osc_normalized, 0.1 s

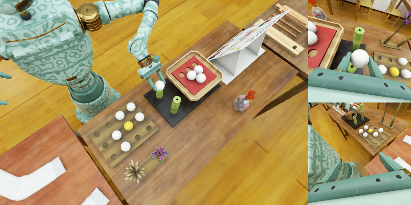R 310 -180 329, 20 71 -67, 97 -25 2, 110. L 481 420 173, 74 19 -64, 26 -97 1, 49. Base. Camera 847 219 945, -35 16 -92, 43 90 0

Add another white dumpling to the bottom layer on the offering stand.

[0.000, 0.000, 0.000, 0.000, 0.000, 0.000, -1.00, -0.049, 0.141, 0.016, 0.000, 0.000, 0.000, 0.18, 0.000, 0.000, 0.000]
